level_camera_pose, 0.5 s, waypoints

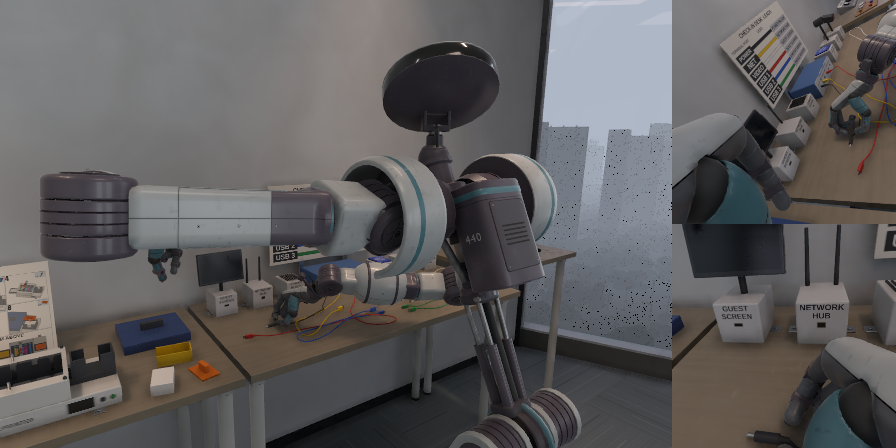R -202 615 1403, -51 81 -28, -47 0 88, 10, tips 24 37 133, 26 80 135, 8 54 93. L -451 340 1110, 0 98 18, -31 17 -94, 9, tips 21 -37 153, 23 -79 155, 9 -54 93. Base. Camera 1425, 0 18 98, 100 0 0
R450654601449581472453500588010t500500500i500500500m500500500 L387585528500598518469517406009t500500500i500500500m500500500 B500500500

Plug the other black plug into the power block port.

R450657601449581472453500588011t500499500i500501500 Lm500500501
